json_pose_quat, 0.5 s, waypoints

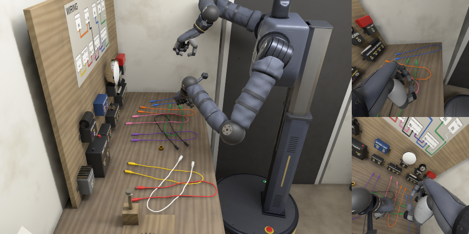R 439 38 352, 0 0 -100, 100 0 0, 10, tips 17 29 107, 18 65 107, 6 43 74, -10 40 66, -22 39 60. L 417 34 93, -23 -25 -94, -74 67 0, 4, tips 18 -32 107, 19 -58 109, 6 -45 63, -10 -42 56, -22 -42 51. Base. Camera 226 1303 781, 17 -84 -51, -98 -20 1
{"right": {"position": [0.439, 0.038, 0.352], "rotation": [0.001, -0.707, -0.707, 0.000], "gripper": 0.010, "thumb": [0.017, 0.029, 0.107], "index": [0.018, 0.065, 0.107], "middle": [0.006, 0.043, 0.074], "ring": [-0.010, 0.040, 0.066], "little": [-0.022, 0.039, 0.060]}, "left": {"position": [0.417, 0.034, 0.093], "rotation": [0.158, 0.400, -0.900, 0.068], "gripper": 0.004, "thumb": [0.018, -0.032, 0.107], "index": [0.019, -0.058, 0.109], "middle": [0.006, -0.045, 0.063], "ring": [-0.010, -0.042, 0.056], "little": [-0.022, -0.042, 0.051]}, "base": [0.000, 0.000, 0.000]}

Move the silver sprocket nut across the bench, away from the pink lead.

{"right": {"thumb": [0.017, 0.029, 0.106], "middle": [0.006, 0.043, 0.075], "ring": [-0.010, 0.041, 0.066], "little": [-0.021, 0.039, 0.059]}, "left": {"position": [0.358, 0.025, 0.045], "rotation": [0.163, 0.398, -0.900, 0.069], "gripper": 0.001, "thumb": [0.018, -0.039, 0.104], "index": [0.019, -0.051, 0.105], "little": [-0.021, -0.040, 0.052]}}
